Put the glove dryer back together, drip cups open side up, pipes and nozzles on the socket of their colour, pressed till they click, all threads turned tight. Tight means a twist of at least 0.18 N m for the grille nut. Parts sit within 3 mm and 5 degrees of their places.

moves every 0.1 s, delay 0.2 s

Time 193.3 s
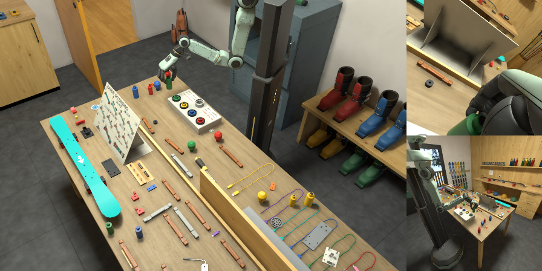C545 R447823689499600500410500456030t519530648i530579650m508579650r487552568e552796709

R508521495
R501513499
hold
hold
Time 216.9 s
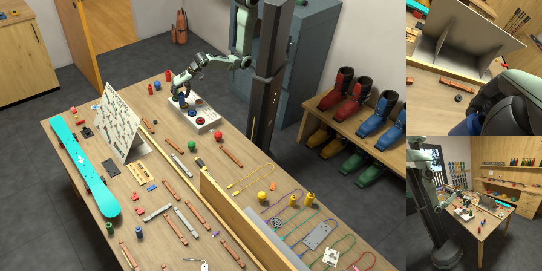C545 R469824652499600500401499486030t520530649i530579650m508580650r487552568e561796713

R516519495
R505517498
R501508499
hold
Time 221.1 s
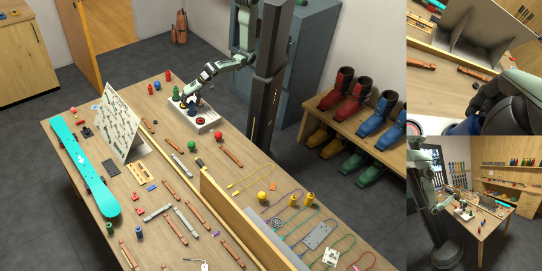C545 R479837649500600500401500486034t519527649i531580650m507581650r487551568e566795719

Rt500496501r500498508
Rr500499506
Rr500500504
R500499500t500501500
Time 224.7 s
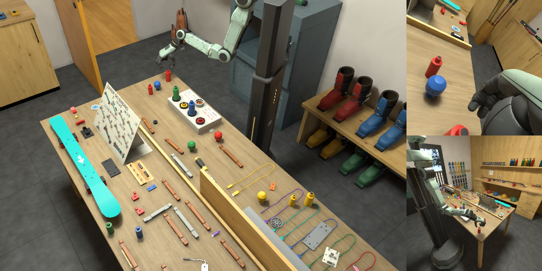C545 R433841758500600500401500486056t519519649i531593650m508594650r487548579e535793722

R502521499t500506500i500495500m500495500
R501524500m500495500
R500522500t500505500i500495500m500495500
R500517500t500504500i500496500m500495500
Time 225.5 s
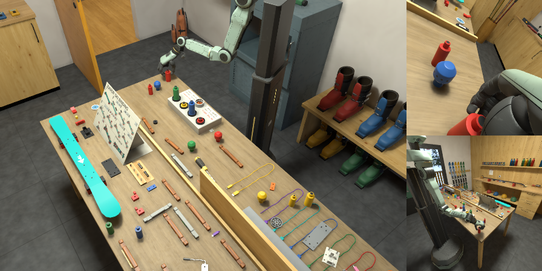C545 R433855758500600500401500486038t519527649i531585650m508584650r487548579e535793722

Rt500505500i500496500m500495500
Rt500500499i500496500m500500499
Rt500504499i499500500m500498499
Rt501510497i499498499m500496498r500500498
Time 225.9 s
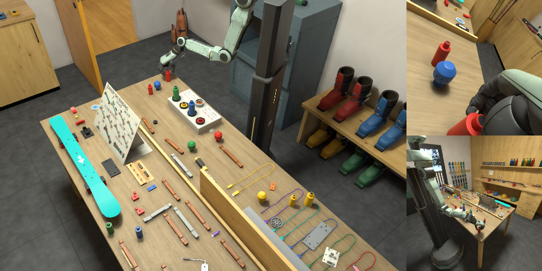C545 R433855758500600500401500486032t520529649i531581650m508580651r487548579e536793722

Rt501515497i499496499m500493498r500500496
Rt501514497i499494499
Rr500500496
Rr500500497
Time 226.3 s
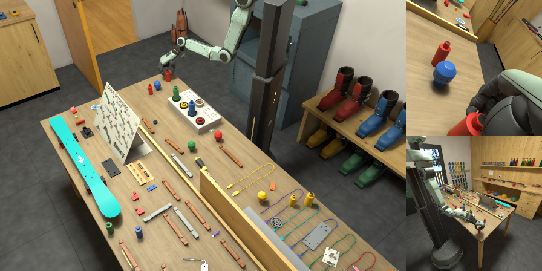C545 R433855758500600500401500486030t520531648i531581650m508580650r487548576e536793722

R500498499r500500497
R501490497r500501497
R503479494
R508470483r500501497
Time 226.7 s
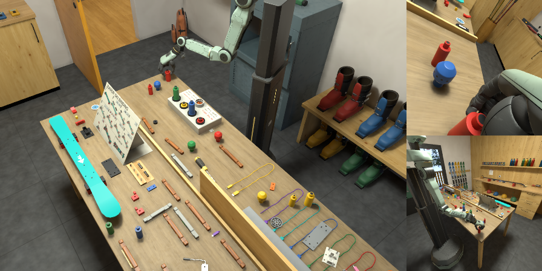C545 R434854758500600500401500486030t520531648i530581650m508580650r487548572e536794721

R513467470500501500500
R516468462r500501498
R518469460500501500500
R519472458499501499500t500513497r500502499
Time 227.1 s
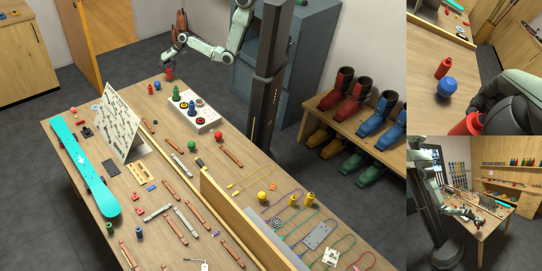C545 R439839746499600500401499487030t520531648i530581650m508580650r487550569e544795715

R520474457499501499500
R521477456
R522479455499501500500
R523481455
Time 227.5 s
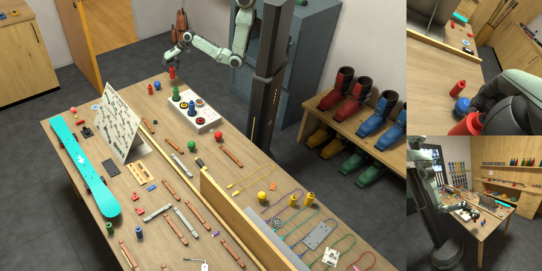C545 R446828730500600501401500489030t519531648i530581650m508580650r487552568e555796709

R523483454
R523484454
R524484455
R523486456
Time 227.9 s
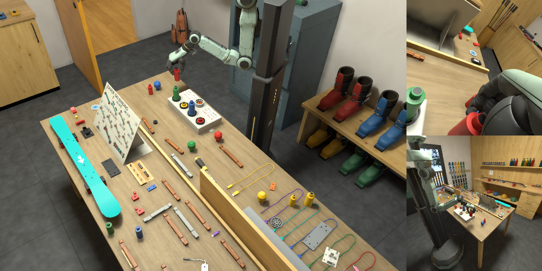C545 R456820709499600501401499490030t519531648i530581650m508580650r487552568e566796708

R523487457
R522488459
R521490461499499499500
R521491462499498499500
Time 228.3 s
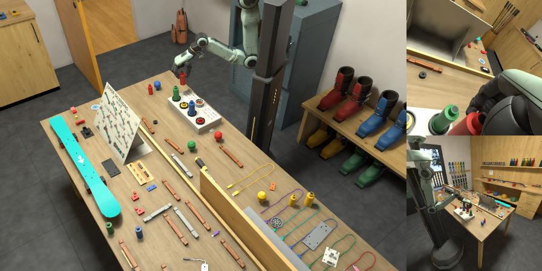C545 R468812687499600500401499490030t519531648i530581650m508580650r487552568e572795712

R521492463
R521493463499498500500
R520494462499497500500
R520496462
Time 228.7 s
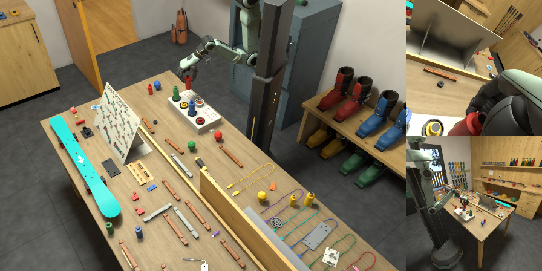C545 R476809673499600500401499488030t519531648i530581650m508580650r487552568e571795717

R520499461500498499500
R520503459
R518508458499499499500
R515518458
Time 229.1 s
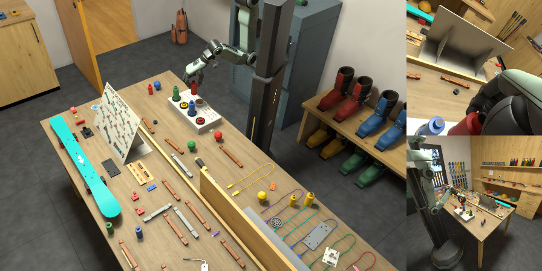C545 R485808655499600500401499485030t519531648i530581650m508580650r487552568e564796717

R512527459
R509535464499501500500
R506539473
R502534485
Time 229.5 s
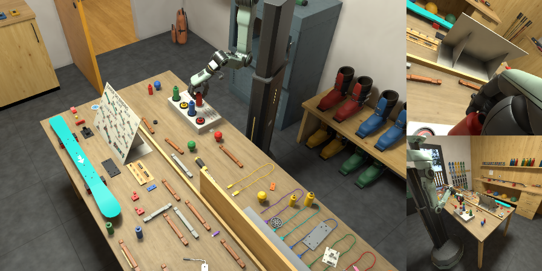C545 R491817637499600500401499485030t519531648i530581650m508580650r487552568e559796713

R500526495
R500514500
hold
R500500501
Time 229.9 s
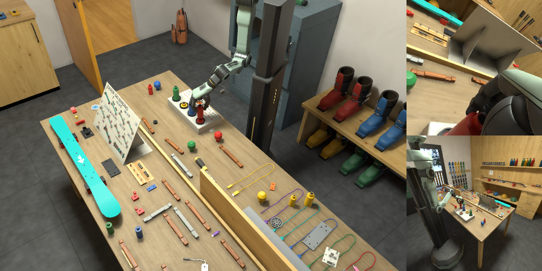C545 R492831631499600500401499486030t519531648i530581650m508580650r487552568e559796714

hold
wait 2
Rt501522494i499489497m500488496r500499501
R500501501t503536487i498482494m499481492
R500504501500500501500t504542484i498479493m499478491
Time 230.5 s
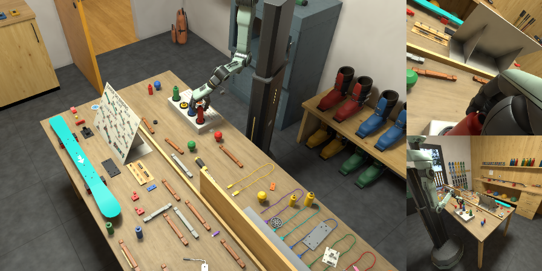C545 R492831631499600499401499486030t519531648i530581650m508580650r487552568e559796714

R500506500r500501499
R500506500t505542483i497480493
R500506500
hold
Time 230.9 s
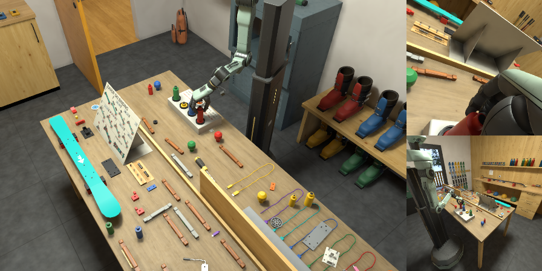C545 R492833631498600499401498486028t519532649i532579650m508580650r487551568e560796715

R500501500
hold
hold
R500507500
R500514500
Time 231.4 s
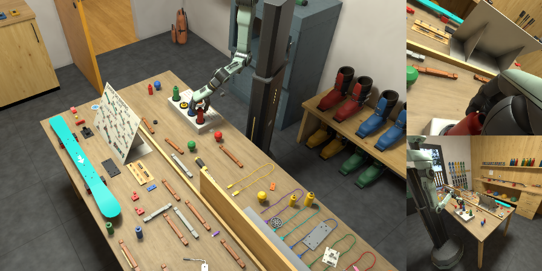C545 R492834631498600499401498486028t519533648i531580650m508580650r487552568e560796716

R500516500
R500518500
R500519500
R499517500
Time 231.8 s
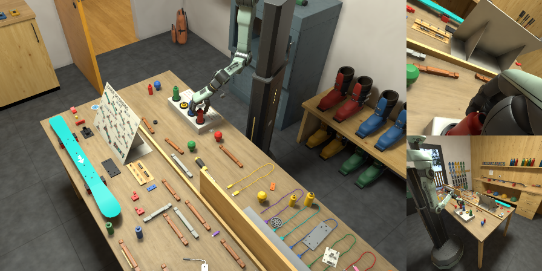C545 R492837631497600499401497486028t519533648i531579649m508580650r487552568e560796716

R499512500
R500507500501500499500
R500502500
R500498500
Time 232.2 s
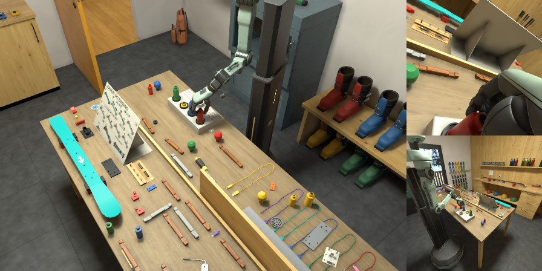C545 R492837631498600499401498486028t519532648i531579649m507579649r487552568e560796716

R500497500
hold
hold
R500498499t502523493i499490497m500489496
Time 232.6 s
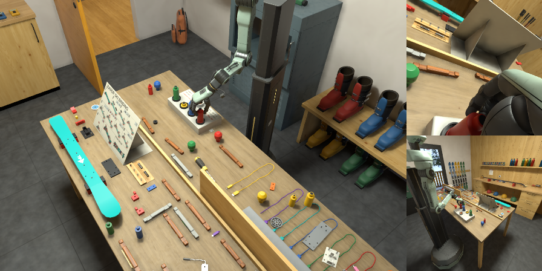C545 R492837631498600499401498486028t519532648i531579649m507579650r487552568e560796716

R500499499t500499500i500499500m500499500
Ri500501500m500501500
hold
Rt500501500i500501500m500501500
Rt500500499i500501500
Rt500496500i500505500m500504500r500500501
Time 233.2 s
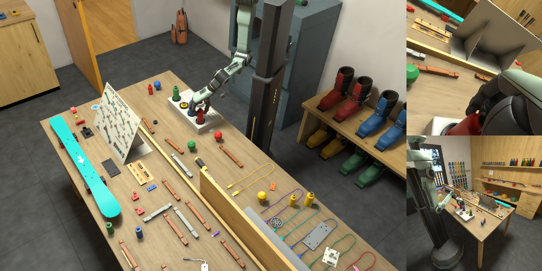C545 R492837631498600499401498486033t519529649i531581650m507582650r487552568e560796716

Rt501492499i500509500m500509499r500498505
Rt501492500i500510500m501510499r500497508
Rt501495500i499506500m501506499r500497508
Ri499501500m500501500r500499506
Rt500500501r500500504
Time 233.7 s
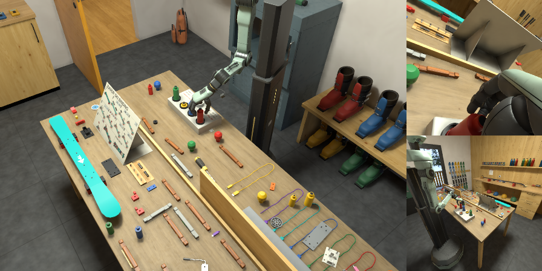C545 R492836631498600499401498486050t519522648i531591650m508591649r487549574e560796716

R500499501
R500494500t500501500
R500487500
R500480500500500499500
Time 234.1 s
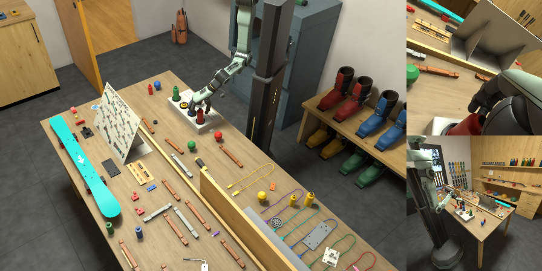C545 R492836631498600499401498486051t519521649i530591650m508591649r487549579e560796716

R499477500
R499479500501500499500
R500484500
R500491500
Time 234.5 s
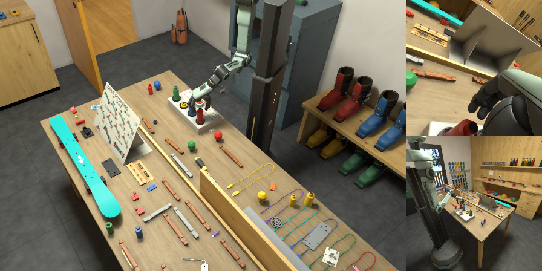C545 R492827631499600499401499486050t520522649i530591650m508591649r487549579e559796713

hold
hold
hold
Rt500499501i500502501m500499500
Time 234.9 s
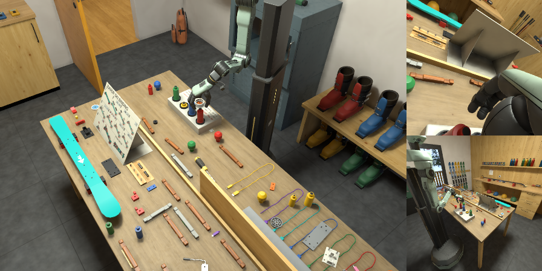C545 R492824631500600500401500486050t520522649i530591650m508591649r487549579e558796712

Rt500492501i498510502m499489496
Rt500480502i494522502m499471476
Rt500472499i492526499m500464452
Rt500474497i493523496m501476454
Ri495513497m501492472
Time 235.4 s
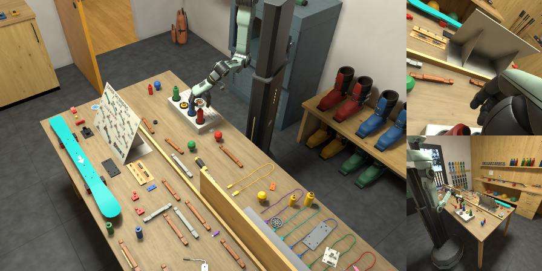C545 R492824631500600500401500486065t519502650i525612652m507560623r487549579e558796712

Rm501498489
Rm500499493
Rm500500494
hold
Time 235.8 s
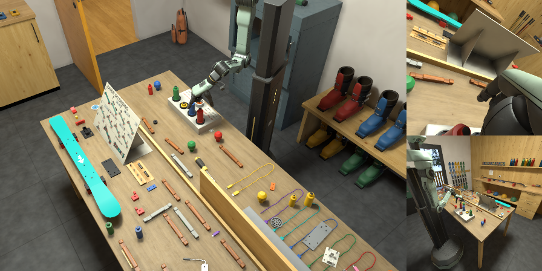C545 R492824631500600500401500486082t519487647i520624649m508552593r487549579e558796712

Rm500501499
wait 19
R499500502t500503501i499499500
R495497510500503500500t500509501i499496501
R491494520500507500500t500512501i499493500
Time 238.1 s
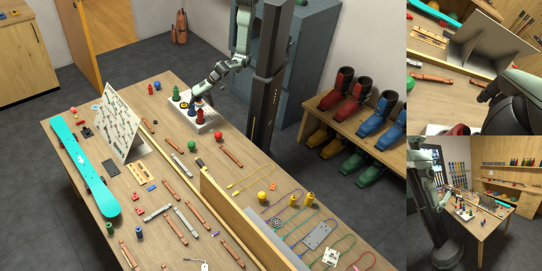C545 R492824631500600500401500486081t519487647i520623649m508553590r487549579e558796712

R485491531500511500500t500512501i500493500
R480489540500515500500t500511500i500491499
R479489545501516500500t500511500i500491500
R479488547501516500500t500510498i500490500
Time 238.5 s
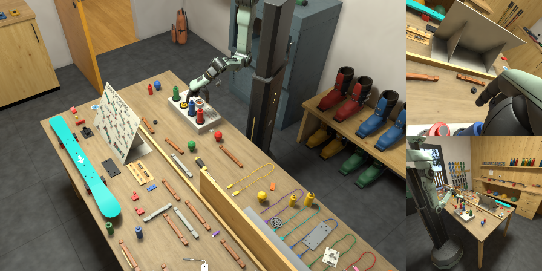C545 R486820644500600499400500502061t519502649i519612650m508553590r487549579e560796715

R479488548501517500500t500510492i500490495
R481489548501516500500t501509489i501490489
R484490549501515501500t500503494i500496493
R487490551501515501500i501497492
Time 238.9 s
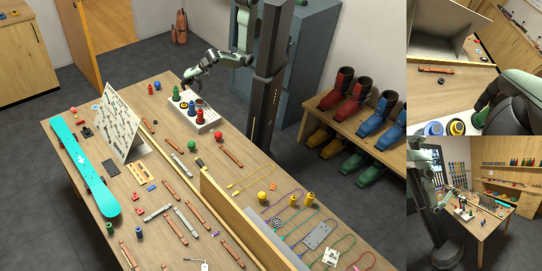C545 R477815666501600499404501527039t520516642i520597645m508553590r487549579e563796715

R490491552501515500500t500501496
R493492552501514500500t501505491i501496492
R495492552501514501500t500502496i500500499
R496493553502514500500
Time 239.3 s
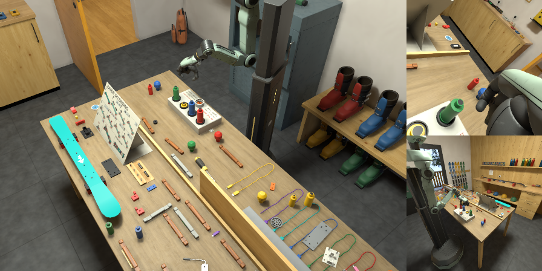C545 R473811689500600499412501547035t520519635i521593636m508553590r487549579e567796714

R498494554502513500500
R500494553501512500500
R502495553501512500500
R503495553502512500500
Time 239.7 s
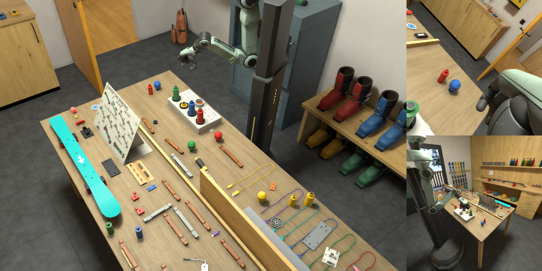C545 R472808712500600498423501564035t520519635i521594637m508553590r487549579e570795711

R504495553502511501500
R505496553501511501500
R508496552501511500500
R512497552502511500500
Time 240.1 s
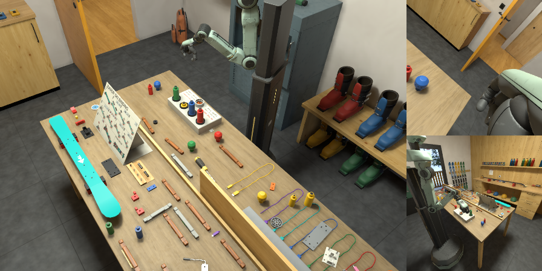C545 R474806736500600499435501576035t520519635i521594637m508553590r487549579e568796707

R515497551502511500500
R519497550501511500500
R523498548501511500500
R527500545501510499500
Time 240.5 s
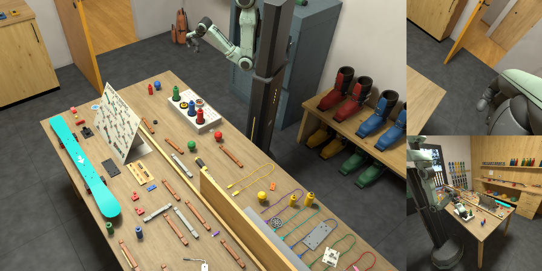C545 R481804758499600499449501586035t520519635i521594637m508553590r487549579e564796705

R532501542501509499500
R536501539502509500500
R540502534502508500500
R541502529501507499500
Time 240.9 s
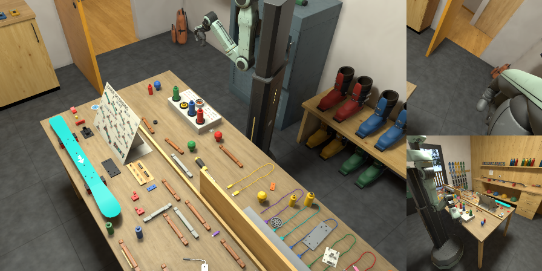C545 R497805779499600499463500593035t520519635i521594637m508553590r487549579e563796703

R543503525501506499500
R543504522501506499500
R544505519501506499500
R545506516501506499500
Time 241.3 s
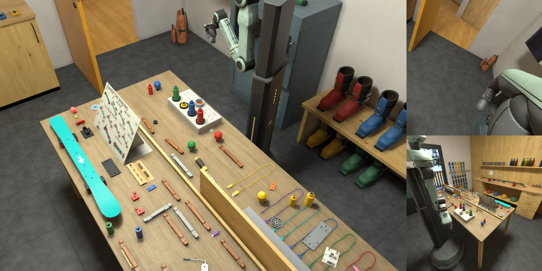C545 R514806788499600499471501596035t520519635i521594637m508553590r487549579e562796698

R547508513501507499500
R548510511501507499500
R548513508500509499500
R549515505500511499500
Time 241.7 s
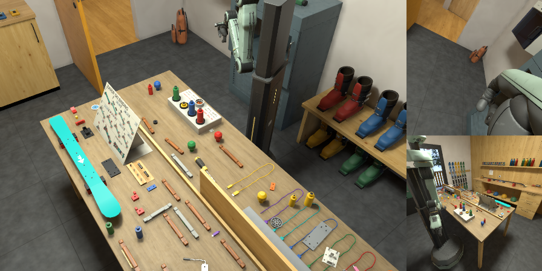C545 R535809794499600500480500598035t520519635i521594637m508553590r487549579e559795693

R549518499500512499500
R548522492500513499500
R545524486501515499500
R541526480501516499500
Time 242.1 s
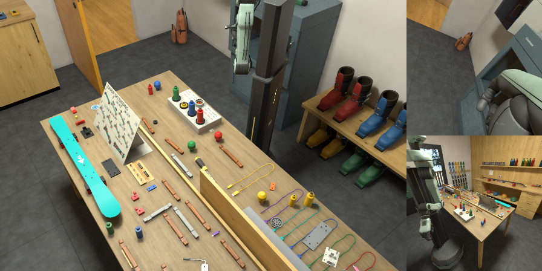C545 R557817794499600499498501600035t520519635i521594637m508553590r487549579e554794686

R538528477500516499500
R537528476500516499500
R532526479500515498500
R524520483500511498500
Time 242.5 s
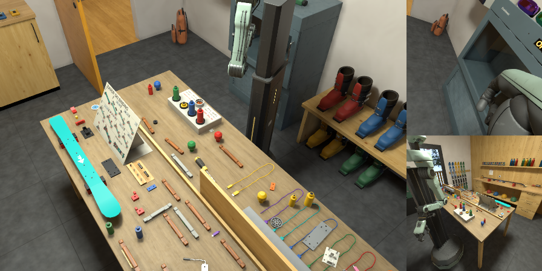C545 R574829784498600500522500597035t520519635i521594637m508553590r487549579e544790675

R516513489500507499500
R507506495
hold
hold
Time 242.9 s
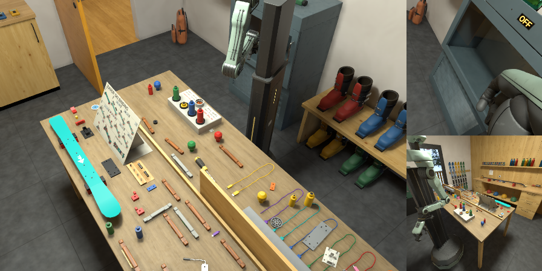C545 R582835779499600501534500594035t520519635i521594637m508553590r487549579e538788672

hold
B502500497
B505500491
B508500484
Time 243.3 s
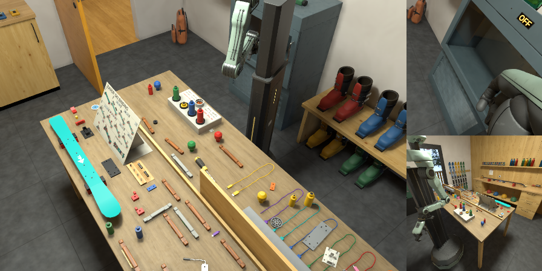C545 R582835779500600500534500594035t520519635i521594637m508553590r487549579e538788672

B511500477
R500501501 B514500471
B518499465
R501500500 B521499459
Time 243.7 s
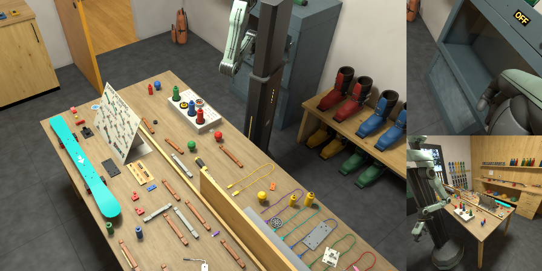C545 R583835781500600500540500592035t520519635i521594637m508553590r487549579e533788678

B524499455
B526499450
B528498445
B530498441
